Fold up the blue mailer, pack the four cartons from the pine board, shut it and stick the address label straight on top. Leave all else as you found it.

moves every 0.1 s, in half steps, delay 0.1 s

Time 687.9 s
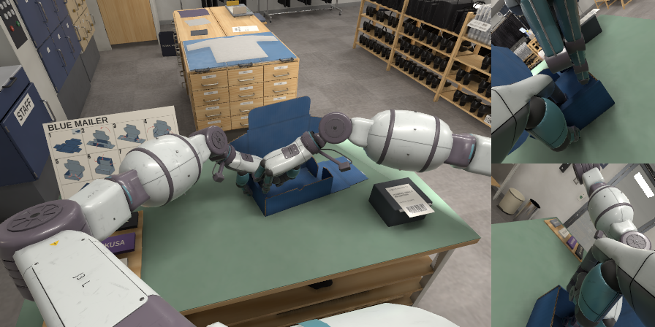C540 R507653407464592514411471464000t529554600i526560654m508554593e653610369 L500673423503600509405505470003t520455652i529431653m506433653e422596317

R499532504 L501526498
R499532504
R498538506 L500528500
R497544507 L500526500t503482494i500511496m501506498
R498544506 L500522500t501494498i500504499m500502499
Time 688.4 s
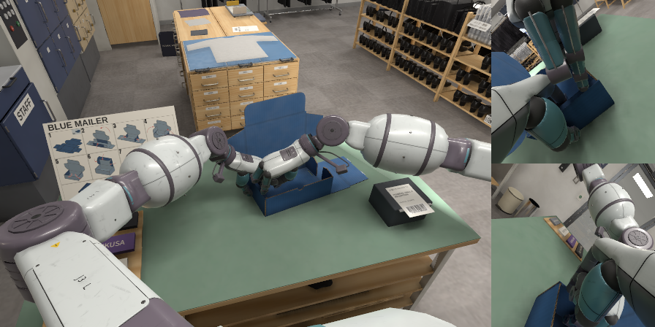C540 R506656408463592515412470464000t529554600i526559653m508554593e651613369 L500673423502599510405505470003t520455652i529431653m506433653e422597317

R499544507 L502518501t501500500i500501500m500501500
L502512501t500499500
L502506501
hold
hold
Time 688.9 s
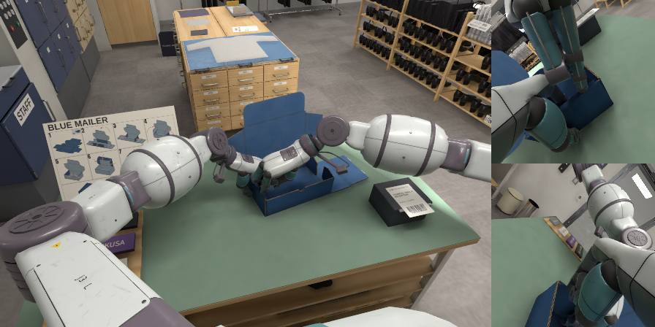C540 R506656408462592514412470464000t529554600i526560654m508554593e651613369 L500673422502600509405505470007t519458652i529430654m506432654e422597317

Lt502496499i500502499m500502499
hold
Lt502495499
Ri500499500 Li500503499m500502498
L499504504t503497499i500500499m500500498
L500500503t503501499i500496499m500496498
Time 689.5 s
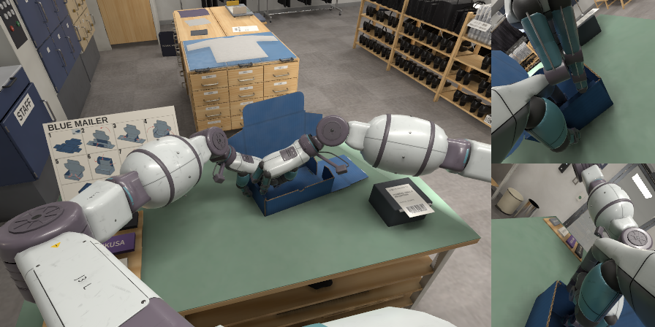C540 R506656408462592514412470464000t529554600i526560654m508554593e651613369 L500673422502600509405505470006t519458652i529430654m505432654e422597317

L500494503t504507500i501489500m501490499
Ri500498499 Lt503511501i501486501m501487500
Lt501510501i501491501m500488502
Lt499504501i500497501m500494502
Ri500501500 Li500500501
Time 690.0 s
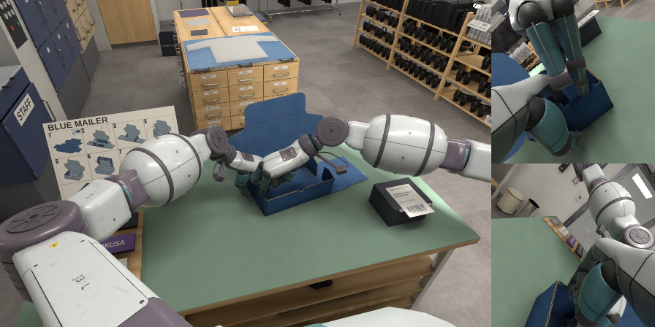C540 R506656408462592515412470464000t529555600i526560653m508554593e651613369 L500672422503600509405505470030t523468653i530417654m506418653e422596317

Ri500502501
L499504504
hold
Ri501496499
Ri501496499
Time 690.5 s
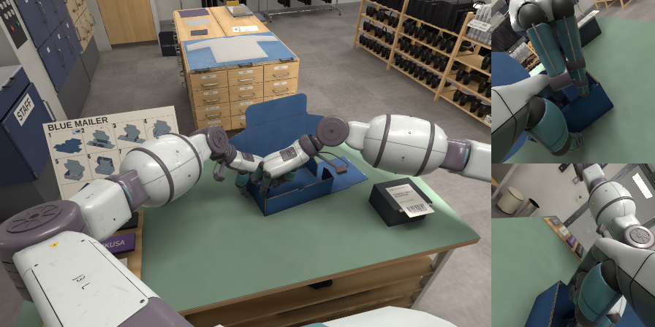C540 R506656408463592515412470464000t529555600i526561654m508554593e651613369 L500672422503600509405505470030t522467653i530417655m506417654e422596317

L497504503499498502500t500502500i500498500m500498500
Ri500497499 L498500496494490511500t500505500i500495500m500495500
L500498490491482521500t500501500i500499500m500498500
R500532503 L506506489490486525500t500503500i500497500m500496500
R499524504 L512520489490494525500t500504500i500496500m500496500e516468531
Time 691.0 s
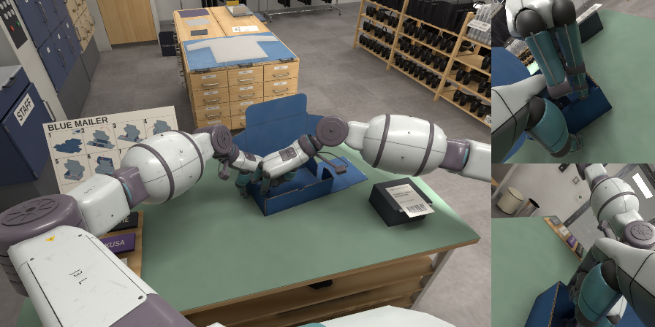C540 R506656408463592515412470464000t529554600i526559653m508554593e651613369 L500671420495600505407497464037t521471653i530414655m506413654e421592318

R497516503i500498499 L513528490488500524500e524474534
R499506504 L514528489490500522500t500504500
R499492504m501501502 L510530488493500518500i501494501
R505474507i500499500e507478508 Li502492502
R528452520i500501500m500502503e522466508 Li502490502m500499501
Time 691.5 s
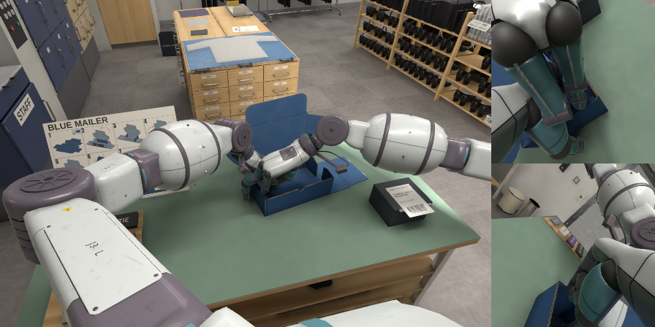C540 R506655408463592515412471463000t529554600i526559653m508553591e651612369 L502672419478598498410479462041t521475653i528417653m506410654e426586325

R555440534e540462501 Lt501500500i502488503
R575446540i500501500m500501500 Li503487503
R583454547496498499500m500500499 Lt500499500i503486503
R585466551491498498500 Li503484503
R585478554487496497500m500499499e530484491 Li503483503m500498501
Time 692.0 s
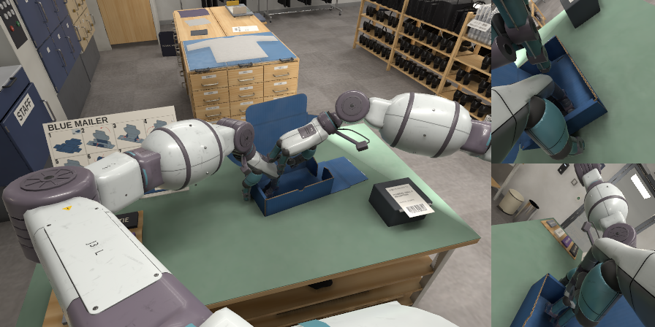C540 R521642415464592514412471463000t529555600i526559653m509555594e661605368 L502672418477597498410478462042t522475653i529416653m506411654e426586325

R587486555486496499500e526484493 Li503481503
R588490556487496500500e523486493 Li504480503
R590498555487496497500 Li504479503
R587500558487496497500 Li504478503
R587504560487496497500 Li503478503
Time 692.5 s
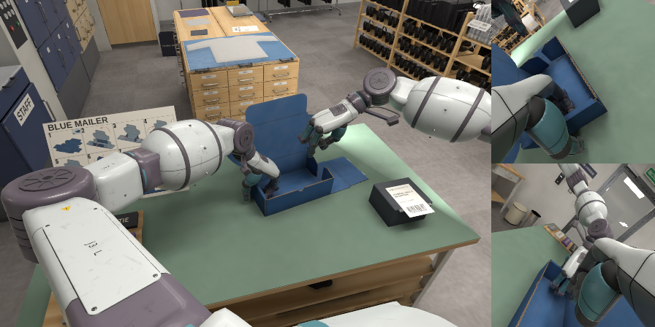C540 R544637428464593503413467464000t529555600i526559653m509554593e668602366 L502672418477597499410478461042t521474653i530415653m506410655e425585325

R586508562487496497500e495488506 Li503477503
R585512564487496497500e488484511 Li503476503
R585514564488496498500e480486515
R584518565488496498500e471488520 Li502476502m500501500
R576516562490496497500e463484524 Li502475502
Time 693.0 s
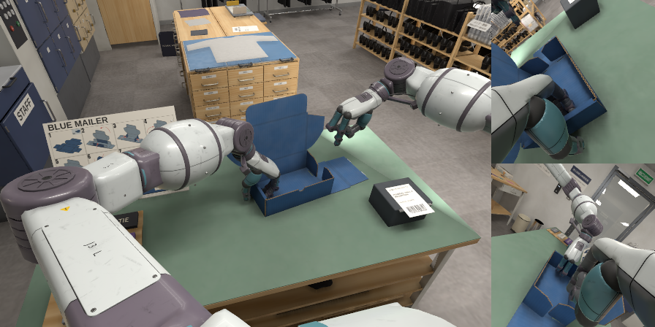C540 R567639443465593491414464464000t529555600i526559653m509554593e666600368 L502672418477597498410478462043t521474653i531413654m506409655e425585325

R547514541493498497500
R516506518 Li502474501
hold
Li501473501
Li501473501
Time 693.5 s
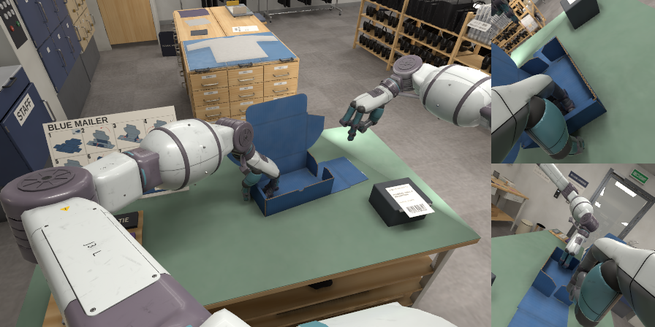C540 R577640450465593486414462465000t529555600i526559653m509554593e661598371 L502672418477597498410478462043t521474653i530412655m506410655e425585325

Li501472501
R501506506
R501508508
Li502471500
hold
Li502470500
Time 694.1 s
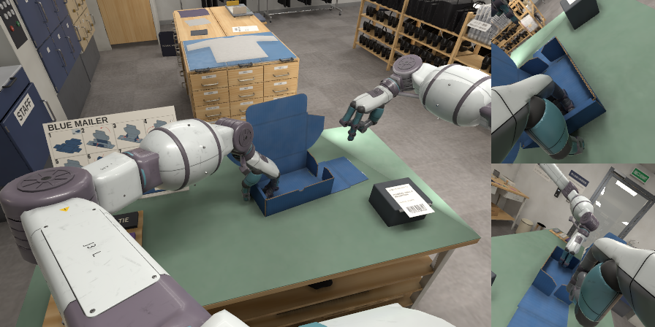C540 R577640451466593486414463465000t529555600i526559653m509554593e660598371 L502672417477597498410478462043t521474653i530412654m506410655e425585325

hold
Ri500499500 Li502470501
Rt499500514i498512504
Rt497488538i496537506 Li502470501
Rt493457551i496558501 Li503469501
Rt494436537i498556496
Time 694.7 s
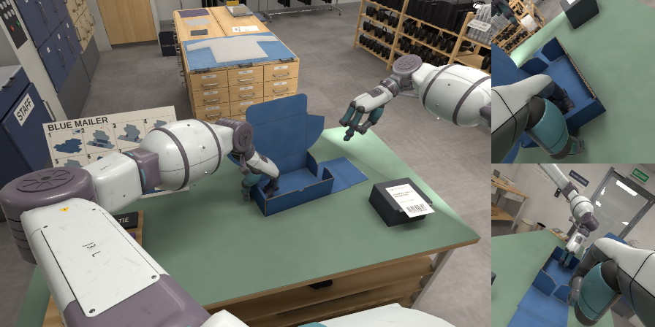C540 R577640451466593486414463465000t527550626i523581658m509554593e660598371 L502672417477597498410478462044t521474653i530411654m506410655e425585325

Rt495445515
Rt499471500i500520495
Rt500490498
Rt500495499 Li502469500
hold
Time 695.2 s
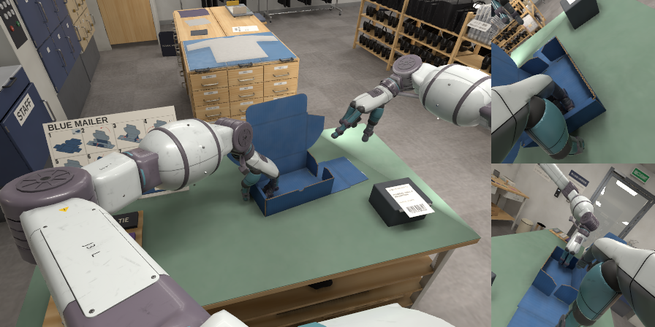C540 R577640451466593486414463465082t522489652i522627654m509554593e660598371 L502672418477597498410478462044t521474653i530411654m506410655e425585325

hold
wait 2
R505514509t500507502i500497501
R511524514t500511501i500494501
R514530514t500513501i500491501
R513528513t500512500i500490500
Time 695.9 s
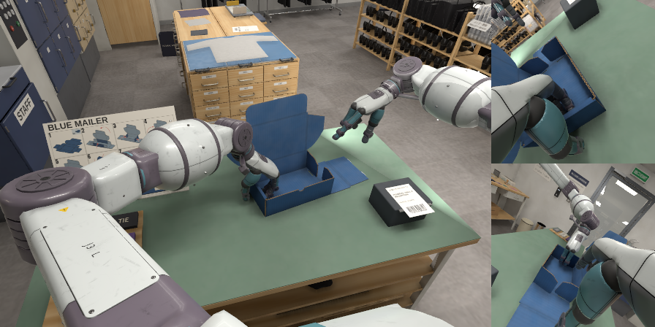C540 R579644452466593486414463465071t522496653i522621655m509554593e659599371 L502672417477597498410478462044t521474653i530411654m506410655e425585325

R511528514499500502500t499510500i499490500 Li502468500
R510528513t499511500i499490500
R510530513t500510499i500490500
R510530513t501510493i500489494
R508530512t502511486i501489488 Li501468500
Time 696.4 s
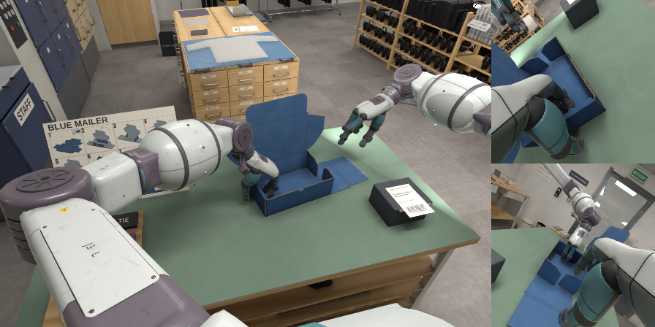C540 R582649454465592486414462465049t521511653i521606655m509554593e656600372 L502672417477597498410478462044t521474653i530411654m506410655e425585325

R507532511t502507493i501493495
R507532511499500502500t501509502i501492502m500500498
R507532511t500500498i500500497m500500501 Li502468500
R505532509t501502490i502497488m500500501
R505532509t499497494i500504493m500500501
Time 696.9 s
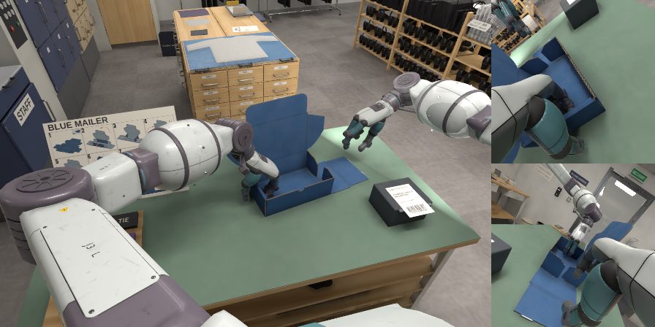C540 R584656456464592485415461465031t524522644i523594646m509554592e653603372 L502672417477597498410478462044t521474653i530411654m506410655e425585325

R507532508t499498498i500502498e489502504
R505530507e491504505 Li502467500
R504530508499500502500t500499500e486504504
R504532508
R504532508
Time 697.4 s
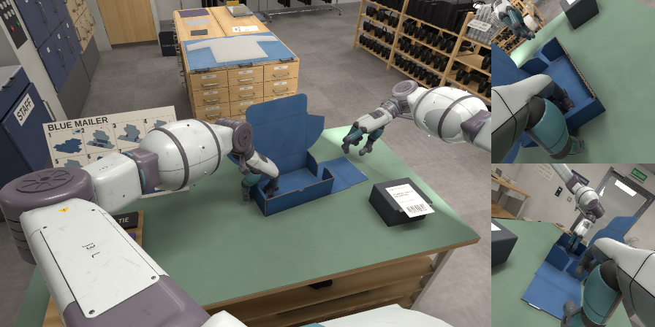C540 R585663456463592485415460465034t523520639i523596641m509554593e649604373 L502672417477597498410478462044t521474653i530410655m506410655e425585325

R502534507
R501542506
R499546504
R496540505
R499528504
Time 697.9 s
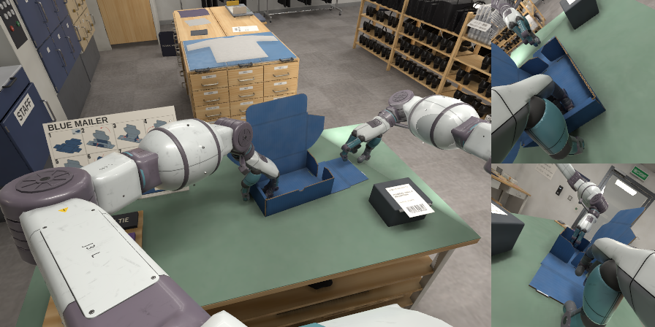C540 R585672457463592485415460465035t523520639i523596641m509554593e643607374 L501672417477597498410478462044t521474653i530410655m506410655e425585325

R499520504
R497518503 Li502467499
R490512500
R481512495
R478510495 Li503467499
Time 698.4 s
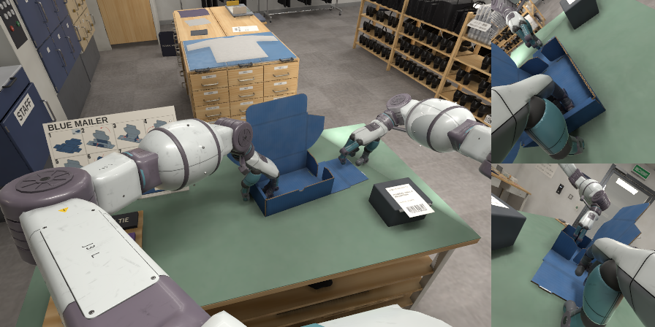C540 R584674456463592485415461465034t523521639i523596641m509554593e641608374 L501672417477597498410478462044t521474653i530410654m506410655e425585325

R480510496
R486510499
hold
Rt501501500
Rt501502500
Li502467500
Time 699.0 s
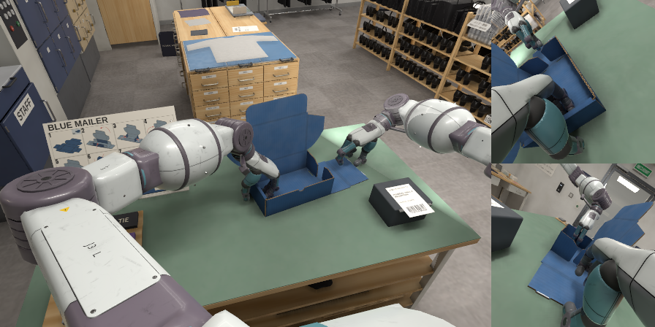C540 R582674455464592486414462465036t523519640i523596641m509554593e643609373 L502672417477597498410478462044t521474653i530410654m506410655e425585325

hold
R490510500
R490506500t501503499
R490498500 Li502468500
R490490500t501504499
R487484500t500505498
R486482499
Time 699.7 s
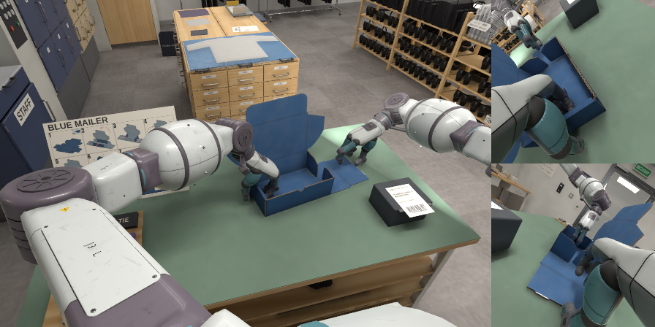C540 R581673455464592485415461465037t523518640i523596641m509554593e645609373 L502672417477597498410478462044t521474653i530411654m506410655e425585325

R484480497t500506498e513492500
R481480498t500506497e513492500
R480480496497500503500t501507497e508496499 Li502469500
R478482495495500509500e503502497
R477482494494498513500e497506497 Li502469501
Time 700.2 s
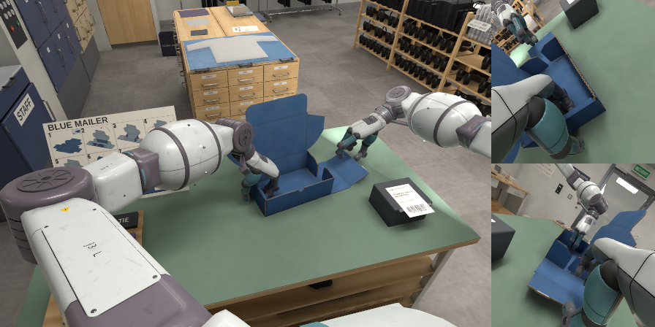C540 R580666455464592486414461465035t523520639i523596641m509554593e649606372 L502672417477597498410478462044t521474653i530411654m506410655e425585325

R477484494493498515500e496510499
R474482494492500517500 Li502470501
R474484494492500517500t500502500
R474486494493500515500t499501501
R474488494493500515500
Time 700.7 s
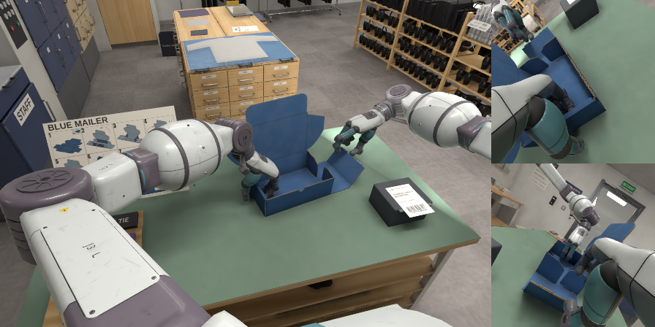C540 R575659453454587481420450467032t524523637i523596641m509554593e648608372 L502672417477597498410478462044t521474653i530411654m506410655e425585325

R475490495493500515500t499500502
R484498497 Li502469500
Rt500499501
R499504504499500502500t499499501
hold
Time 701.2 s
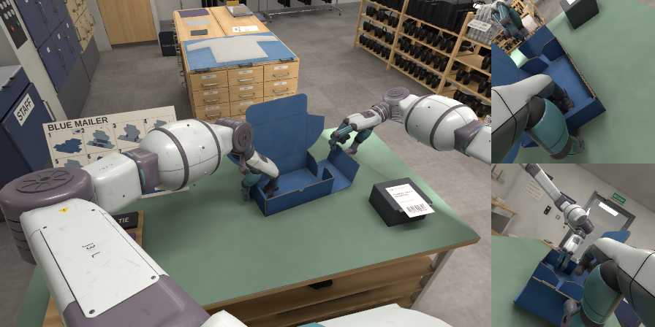C540 R570656451447582478424442469033t523522639i523596641m509554593e648610371 L502672417477597498410478462044t521474653i530410654m506410655e425585325

R499506504t500499500
R497504503
R490486500498500499500t501500500
R480468496500500497500
R468460492502500494500
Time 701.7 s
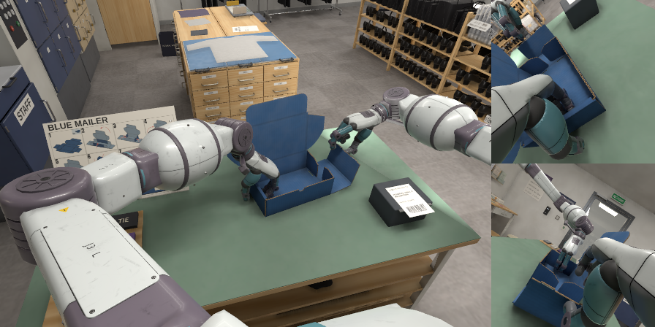C540 R569654450447582478424442469035t522520639i523596641m509554593e648610371 L502672417477597498410478462044t521474653i530411654m506410655e425585325

R460464489503500493500e521482499
R457470486503500493500t501501499
R457474486503500493500
R453484485502500491500
R452490487502500491500
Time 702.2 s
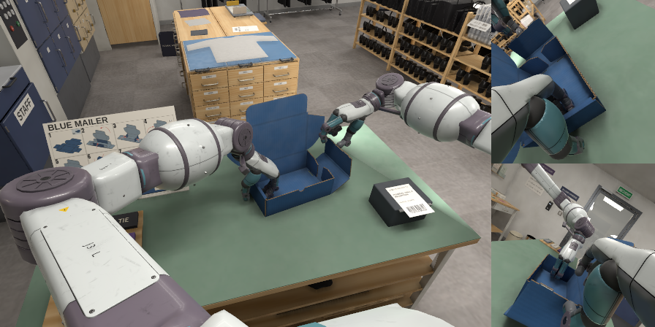C540 R560645446453586481421449467035t523520639i523596641m509554593e653606371 L502672417477597498410478462044t521474653i530411654m506410655e425585325

R449500484502500494500t500501500
R444506483503500497500e492500504
R440510479500500497500e489502504
R438512481500500497500e485504503
R443520482
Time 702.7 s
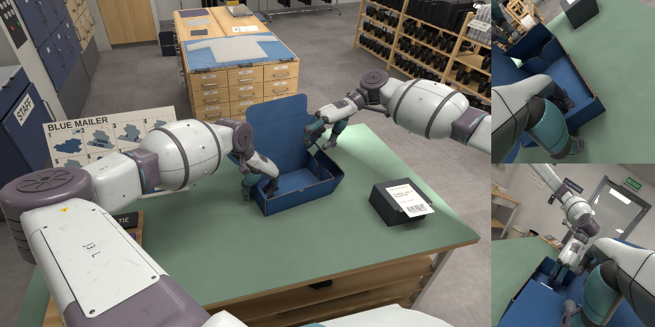C540 R546643441458589482418455466034t524521639i523596641m509554593e651605372 L502672417477597498410478462044t521474653i530411654m506410655e425585325

R451524484 Li502468500
R471522492t499500500
R496510505500500500500
R536490522504500495500t499499500
R568478534505500491500t500498501e532468502
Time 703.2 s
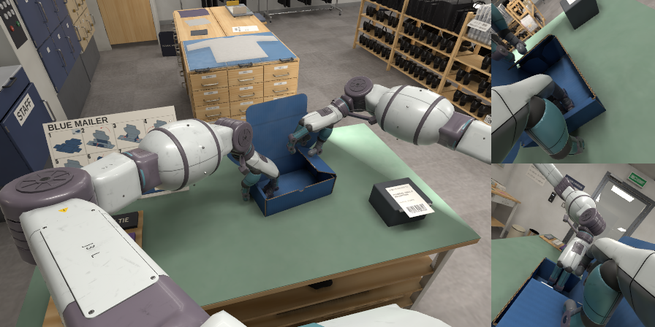C540 R536646437459590483417456466033t523522639i523596641m509554593e647608372 L502672417477597498410478462044t521474653i530410654m506410655e425585325

R573480534502500491500e530466504
R560490528501500493500e520474501
R550494527501500493500e514480501
R551494529503500493500e514480501
R570498534503500490500e517478501
